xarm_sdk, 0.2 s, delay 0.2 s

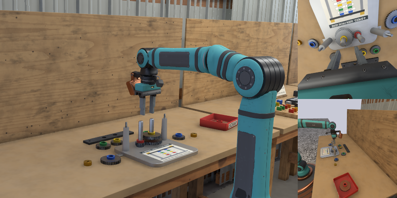R 598 -112 154, 1 0 -100, 3 100 0, 44. Camera -459 1051 525, 66 -73 -20, -74 -67 3
arm.set_servo_cartesian([598.1, -111.6, 154.4, -180.0, 0.3, 178.2])
arm.set_gripper_position(338)

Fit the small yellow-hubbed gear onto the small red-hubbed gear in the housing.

arm.set_servo_cartesian([675.0, -61.6, 150.4, -180.0, 0.1, 178.2])
